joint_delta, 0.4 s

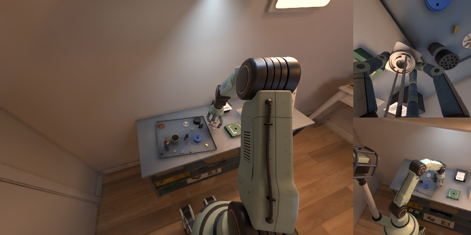R joints 23 35 94 6 42 -44, 485 -213 883, 3 0 -100, 96 29 3, 38, tips 0 -58 146, 9 8 147, -8 7 147. Torso joints 268. Base. Camera 48 186 1515, 64 -20 -74, -30 -95 0

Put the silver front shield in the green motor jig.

R600523466514515485486t500517499i496489496m503490497 B500500500
